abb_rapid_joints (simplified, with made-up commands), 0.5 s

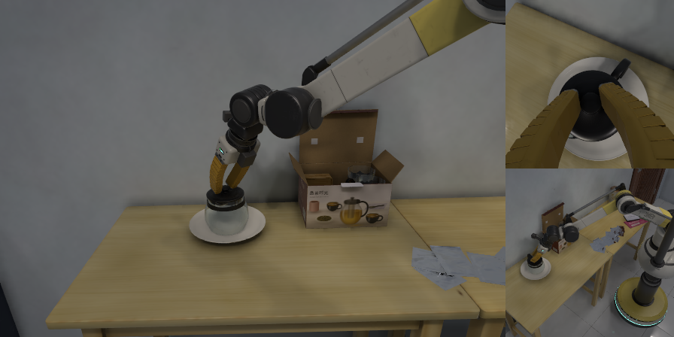R joints -49 64 123 -7 60 -166, 611 632 119, 41 31 -86, 61 -79 0, 24. Torso joints 91. Camera -179 553 475, 93 0 -36, -1 -100 -3
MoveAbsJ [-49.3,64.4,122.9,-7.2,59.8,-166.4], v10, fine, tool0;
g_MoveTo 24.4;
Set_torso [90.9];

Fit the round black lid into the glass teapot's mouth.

g_MoveTo 55.3;
